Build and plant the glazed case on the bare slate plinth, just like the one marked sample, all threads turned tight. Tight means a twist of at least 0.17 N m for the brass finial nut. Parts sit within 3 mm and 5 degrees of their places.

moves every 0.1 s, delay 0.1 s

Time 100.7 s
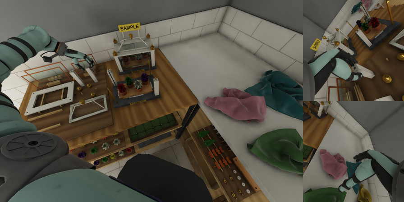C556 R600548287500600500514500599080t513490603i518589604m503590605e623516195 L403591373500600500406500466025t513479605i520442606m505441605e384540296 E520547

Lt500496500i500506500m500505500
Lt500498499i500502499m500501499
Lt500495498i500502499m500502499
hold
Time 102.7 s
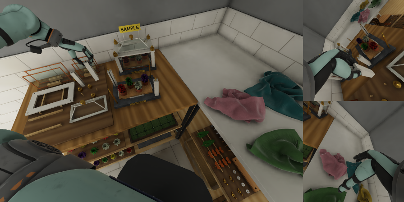C556 R600549288500600500514500599080t513490603i518589604m503590605e623516196 L420572358500600500405499470016t513475604i520446605m505447605e380524283 E520547

L516484479501501500500e489525491
L525478470501502500500
L530475465
L532475465499502499500
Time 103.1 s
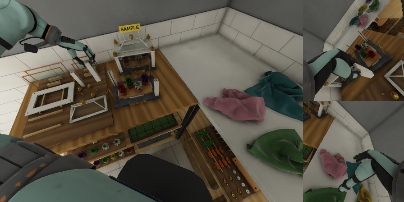C556 R600549288500600500514500599080t513490603i518589604m503590605e624516196 L428566348499600501404500471016t512475605i520446606m505446605e375535280 E520547

L533475466499503499500
L532477467500503500500
L529481469499503499500
L525488473499503499500
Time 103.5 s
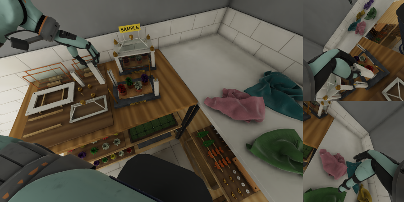C556 R600549288500600500514500599080t513490603i518589604m503590605e623516196 L442556334499600501403499474016t512475605i520446606m505446605e374536278 E520547

L516500483
L506509493
L501507498
hold
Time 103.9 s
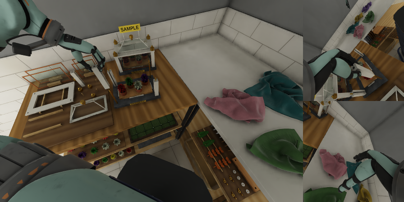C556 R600549288500600500514500599080t513490603i518589604m503590605e623516196 L447557328499600500403499476016t512475605i520446606m505446605e374536278 E520547

hold
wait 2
Lt501494498
hold
L499499499
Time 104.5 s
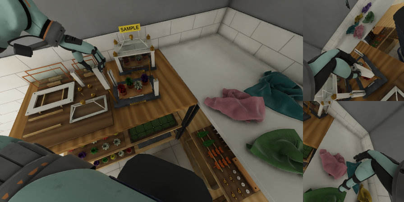C556 R600549288500600500514500599080t513490603i518589604m503590605e623516196 L447557328500600500403500476016t512475605i520446606m505446605e374536278 E520547

hold
hold
hold
L500500499
L500501500500501499500
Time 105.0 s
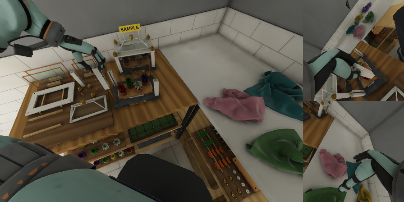C556 R600549288500600500514500599080t513490603i518589604m503590605e623516196 L447558328500600500403500476016t513475604i520446606m505446605e374537278 E520547

hold
hold
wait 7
L500499498
L500501498
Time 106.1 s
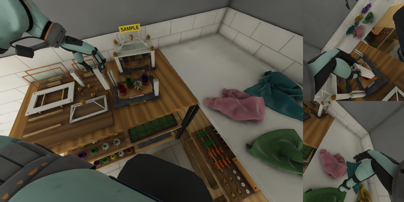C556 R600549288500600500514500599080t513490603i518589604m503590605e623516196 L447558328501600500403501477016t513475604i520446606m505446605e374537278 E520547

L500503498
L500504498
L499504499
hold
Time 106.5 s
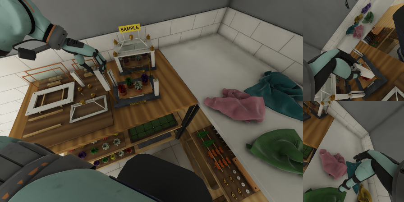C556 R600549288500600500514500599080t513490603i518589604m503590605e623516196 L447560328501600500403501477016t513475604i520446606m505446605e373538277 E520547

L500499499
hold
hold
L500506498
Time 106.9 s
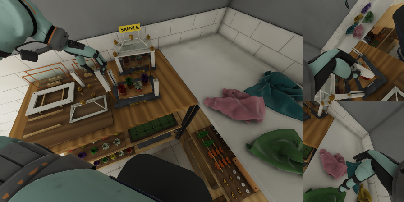C556 R600549288500600500514500599080t513490603i518589604m503590605e623516196 L447561328501600500403501477016t513475604i520446606m505446605e373538277 E520547

L500516498
L499523499
L499529499
L500535499e498512497
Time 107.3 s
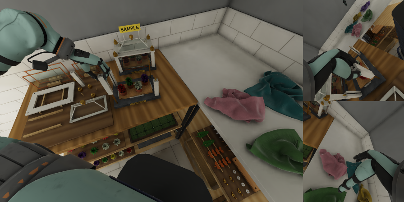C556 R600549288500600500514500599080t513490603i518589604m503590605e623516196 L447569328501600500403501477016t513475604i520446606m505446605e373541276 E520547

L500537499e498512497
L500534499e498511498
L500528499t501496499i500502499m500503499
L500519499t500499500i500501500m500501500
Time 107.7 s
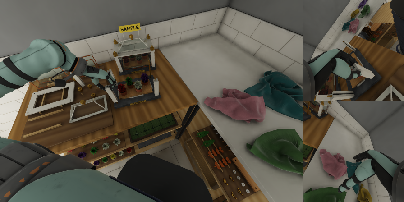C556 R600549288500600500514500599080t513490603i518589604m503590605e623516196 L447585328501600500403501477016t513475604i520446606m505446605e372547275 E520547

L500512498t500501500i500499500m500499500
L500505498t500501500i500498500m500498500
Lt500502500i500498500m500498500
Lt500502500i500497500m500497500
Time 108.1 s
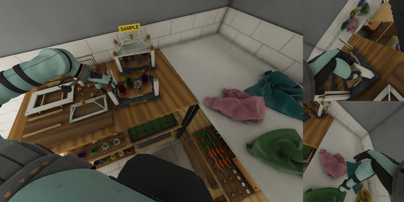C556 R600549287500600500514500599080t513490603i518589604m503590605e623516196 L447590328501600500403501477019t513477604i520445606m505445605e372549274 E520547

Lt500506500i500493500m500494500
Lt500505500
Li500496500m500496500
hold
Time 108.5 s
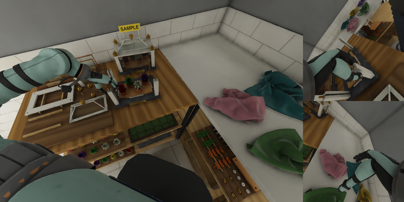C556 R600549288500600500514500599080t513490603i518589604m503590605e623516196 L447590328501600500403501477030t513482604i520439606m505440605e372549274 E520547

L499492499
L499483499
L497474500500496500500
L493468503501490501500
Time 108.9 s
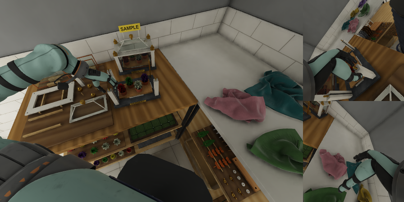C556 R600549288500600500514500599080t513490603i518589604m503590605e623516196 L447586328501600500403501476031t513483604i520438606m505439605e372548274 E520547

L493474503501490501500e498500499
L497488500e502522504
Le505535508
Le509539511
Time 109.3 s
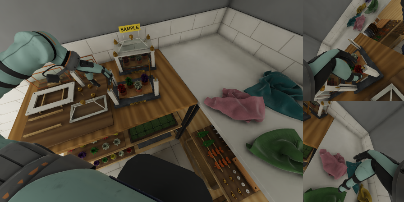C556 R600549288500600500514500599080t513490603i518589604m503590605e623517196 L445578330500600501406500466031t513483604i520438606m505439605e371551274 E520547

Le513540513
Le516538514
Le519537514
Lt500501500m500499500e521534514
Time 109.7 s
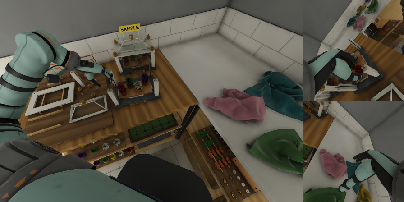C556 R600549288500600500514500599080t513490603i518589604m503590605e623516196 L445578329500600501406500466032t513483604i520438606m505439605e377568279 E520547

L496494501500494501500i500499500e513518509
L491489504501487502500e501499502
L488489506501483502500t500501500
L488492506501482502500
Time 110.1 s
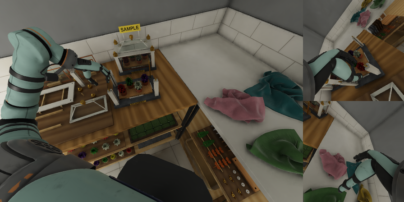C556 R600549288500600500514500599080t513490603i518589604m503590605e623516196 L442575331498600501411499454033t512483604i520437606m506438605e382577282 E520547

L488495506501482502500
L488496507502482502500
L488498506502482502500e497498496
L488499506501482502500
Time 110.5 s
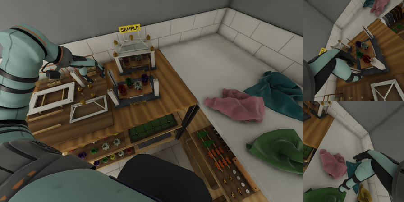C556 R600549288500600500514500599080t513490603i518589604m503590605e623516196 L437574335495600502428498431034t512484604i520437606m506438605e378573279 E520547

L488500506501482501500
L488501506502482502500
L488501506502482502500
L488501506501482502500e497494498
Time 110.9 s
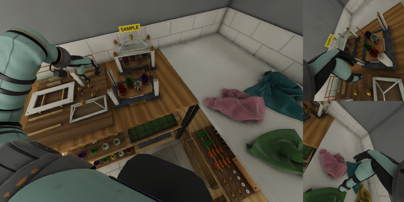C556 R600549288500600500514500599080t513490603i518589604m503590605e623516196 L431574338492600502450498414034t512484604i520437606m506438605e377571277 E520547

L488501507501482502500
L488501507501482502500
L487501506501482502500
L488501506501482502500
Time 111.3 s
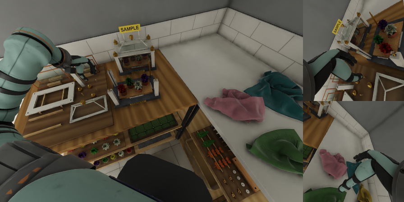C556 R600549288500600500514500599080t513490603i518589604m503590605e623516196 L426576341489599500476498403034t512484604i520437606m506438605e375567276 E520547

L488501506501482502500e498487503
L488501506501482502500
L488501507500482501500
L488501507500482501500
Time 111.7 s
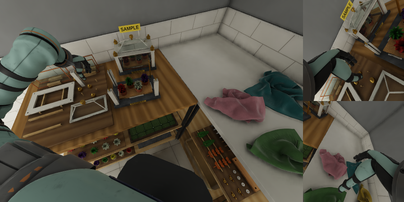C556 R600549288500600500514500599080t513490603i518589604m503590605e623516196 L420577344487599498504498400034t512484604i520437606m506438605e374560277 E520547

L488501506500482502500
L487501506500482502500
L487501507500482502500e502479507
L488501507500482502500
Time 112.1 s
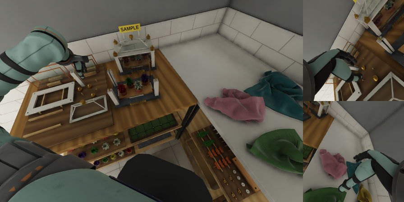C556 R600549288500600500514500599080t513490603i518589604m503590605e623516196 L414578348486599493532498405034t512484604i520437606m506438605e373550279 E520547

L488501507499482501500
L488501506499483501500
L488501506500483502500e509471510
L487500506499482502500e510477512
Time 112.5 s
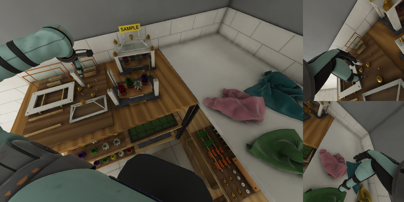C556 R600549288500600500514500599080t513490603i518589604m503590605e623516196 L409580351486598488557498418034t512484604i520437606m506438605e376538282 E520547

L486500506499482501500e508494513
L487501507499482501500e505512514
L488501507499482501500
L488501507499482501500
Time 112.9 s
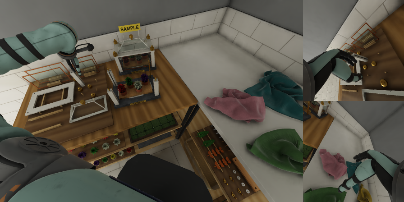C556 R600549288500600500514500599080t513490603i518589604m503590605e623516196 L403580355489598482578497437034t512484604i520437606m506438605e379534288 E520547

L487502506498483501500
L487502506498483501500
L488501506499482502500
L487501507499482502500
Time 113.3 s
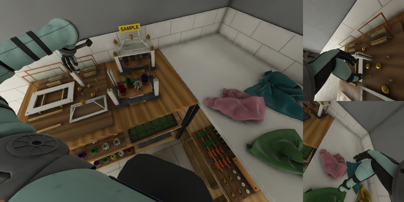C556 R600549287500600500514500599080t513490603i518589604m503590605e623516196 L398581358494597477592497461034t512484604i520437606m506438605e382539294 E520547

L487501507498482501500
L487501506498482501500
L488501506499483501500
L488501506499483501500
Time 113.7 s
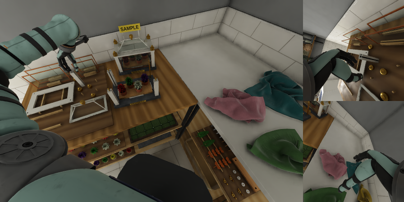C556 R600549287500600500514500599080t513490603i518589604m503590605e623516195 L392583361499596473599497489034t512484604i520437606m506438605e387539300 E520547

L488502506498482501500
L487501507498482501500
L488501506499483501500
L489501505499484501500
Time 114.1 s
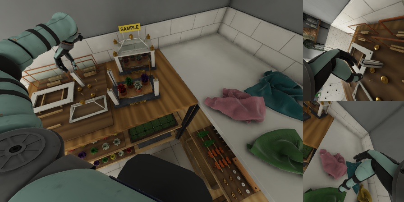C556 R600549287500600500514500599080t513490603i518589604m503590605e623517195 L387584365507595470599498517034t512484604i520437606m506438605e393538307 E520547

L491500504500488501500
L493499502500492501500
L496499500500495501500
hold
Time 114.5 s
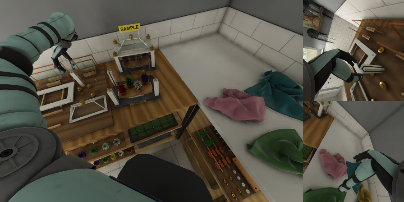C556 R600549287500600500514500599080t513490603i518589604m503590605e623517195 L383585366511595471594499534034t512484604i520437606m506438605e399538312 E520547

L501498499
hold
hold
hold
L500504499e503500502
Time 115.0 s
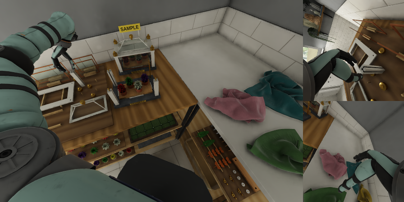C556 R600549287500600500514500599080t513490603i518589604m503590605e623516195 L383585367511595471594500534034t512484604i520437606m506438605e400538312 E520547

L500510499e503503502
L501512499e503505503
L501513498t500497500i500504500m500503500e503503504
L500511498t500492500i500506500m500509500
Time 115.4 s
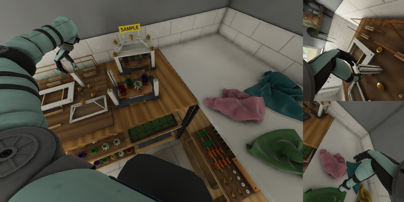C556 R600549287500600500514500599080t513490603i518589604m503590605e623517195 L383589367510595471594500534034t512484604i520437606m506438605e400539313 E520547

L500508499t500490500i500506500m500510500
L500504499t500496500i500507500m500506500
Lt500496500i500506500m500504500
Lt500499499i500502499m500502499
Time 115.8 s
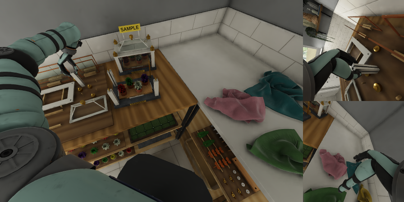C556 R600549287500600500514500599080t513490603i518589604m503590605e623517195 L383594367511595471594500534019t512476605i520444606m506446606e401540313 E520547

Lt501495499i499501499m500503499
hold
Lt501494499i500502500m500503499
L501496499
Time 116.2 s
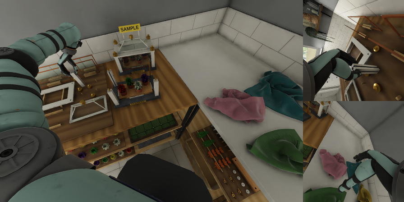C556 R600549287500600500514500599080t513490603i518589604m503590605e623517195 L383594367511595471594500534017t513476604i520446605m506447605e401540313 E520547

L501488499t500495499
L501478498500501500500e502485500
L506468499500505500500e502476498
L512463499500510500500e500474496
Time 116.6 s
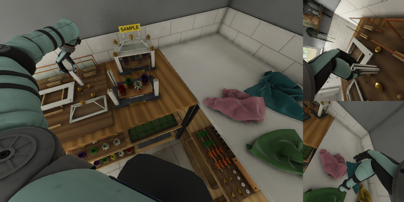C556 R600549287500600500514500599080t513490603i518589604m503590605e623516195 L384589367510595471594500533016t513476604i520446606m506447605e401537313 E520547

Re500499502 L518471500500514500500e500478495
L522481500500517500500e500482495
L522488500500518500500e500486497
L522490501499518500500e500490496
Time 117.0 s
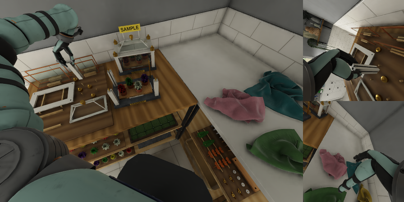C556 R600549287500600500514500599080t513490603i518589604m503590605e623517196 L390577367504595470599500513016t513476604i520446606m506447605e400526310 E520547

L522490501499518499500
L522490500500518499500
L522490500500518500500
L522490500500518500500
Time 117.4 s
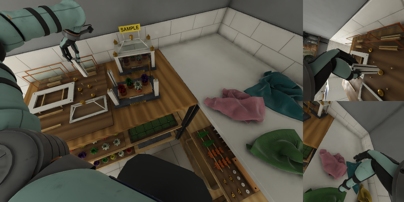C556 R600549288500600500514500599080t513490603i518589604m503590605e623517195 L400574368495595469599500485016t513476604i520446606m506447605e398523308 E520547

L522490500500518499500
L522490501500518499500
L522490501500518500500
L522490500500519500500
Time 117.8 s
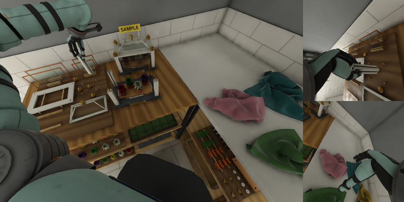C556 R600549288500600500514500599080t513490603i518589604m503590605e623517196 L410570369487595472591500458016t513476604i520446606m506447605e398522307 E520547

L521490500500519500500
L521490500500518499500
L522491500500518499500
L522492500500518500500
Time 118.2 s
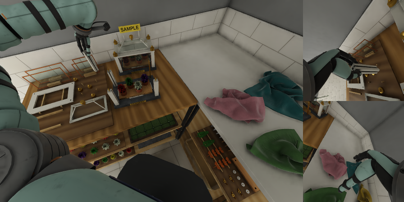C556 R600549288500600500514500599080t513490603i518589604m503590605e623517196 L419566370479595477574500433016t513476604i520446606m506447605e397521306 E520547

L521492500500518500500
L521492500500518499500
L521492499500518499500
L521492499500518500500
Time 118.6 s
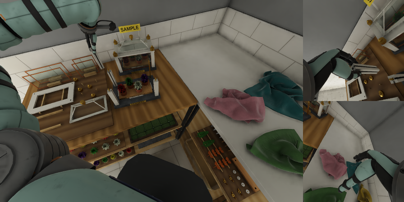C556 R600549288500600500514500599080t513490603i518589604m503590605e623517196 L429563370474595484553500415016t513476604i520446606m506447605e397521306 E520547

L521493500500518500500
L522493500500518499500
L521493500500518499500
L521494500500519500500
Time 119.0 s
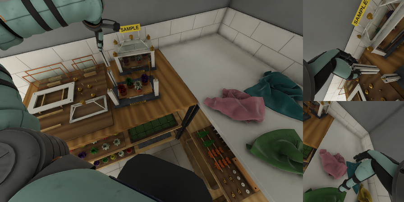C556 R600549288500600500514500599080t513490603i518589604m503590605e623517196 L439560371470595492527500404016t513476604i520446606m506447605e398521307 E520547

L521494500500519500500
L521494500500518499500
L520494499500518499500
L520494499500518500500
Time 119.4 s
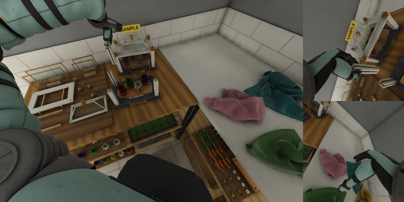C556 R600549288500600500514500599080t513490603i518589604m503590605e623517196 L448558372469595500498500400016t513476604i520446606m506447605e398522308 E520547

L521495500500518500500
L521495500500518499500
L520495500500518499500
L520496500500519500500
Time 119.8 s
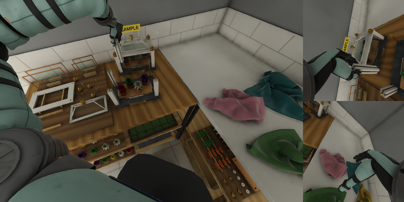C556 R600549288500600500514500599080t513490603i518589604m503590605e623517196 L458556372470595509470500405016t513476604i520446606m506447605e399523309 E520547

L520496500500519500500
L521496500500518499500
L520496500500518499500
L520496500501518499500
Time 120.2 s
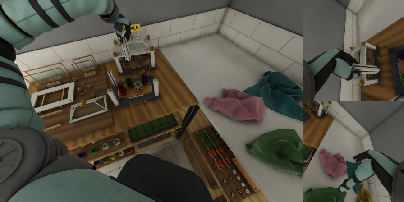C556 R600549288500600500514500599080t513490603i518589604m503590605e623517196 L467555373474595517444499417016t513476604i520446606m506447605e401525311 E520547

L520496500501518499500
L520496500500518500500
L520496500500519500500
L520496500500519500500
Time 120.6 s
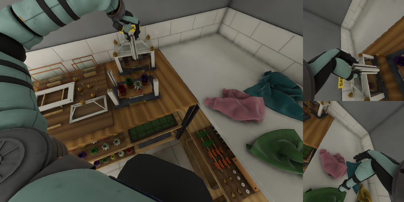C556 R600549288500600500514500599080t513490603i518589604m503590605e623517196 L477554374480595524423500436016t513476604i520446606m506447605e405527314 E520547

L520496500500518500500
L520496500500518499500
L519499500500517499500
L516502500501515500500
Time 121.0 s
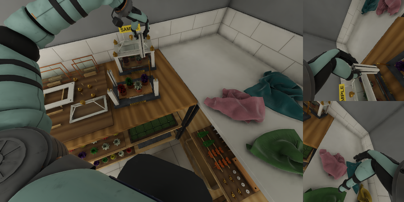C556 R600549287500600500514500599080t513490603i518589604m503590605e623517195 L486553374488595528408500460016t513476604i520446606m506447605e410530318 E520547

L510509500501510500500
L505514499500505499500
L501509499
hold
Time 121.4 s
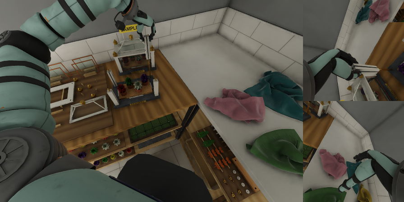C556 R600549287500600500514500599080t513490603i518589604m503590605e623517195 L492557375493595530403500476016t513476604i520446606m506447605e412534320 E520547

hold
hold
L500500499499501500500
L500501500
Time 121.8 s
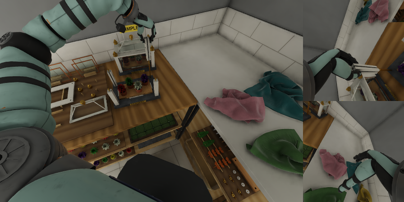C556 R600549287500600500514500599080t513490603i518589604m503590605e623517195 L492558375493595530403500476016t513476604i520446606m506447605e413534320 E520547

L499500500499500500500
hold
hold
hold
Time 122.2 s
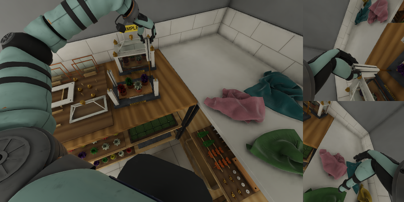C556 R600549287500600500514500599080t513490603i518589604m503590605e623517195 L492559375493596528403500477016t513476604i520446606m506447605e413534320 E520547

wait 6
L500499499
hold
L500501499
L499503499
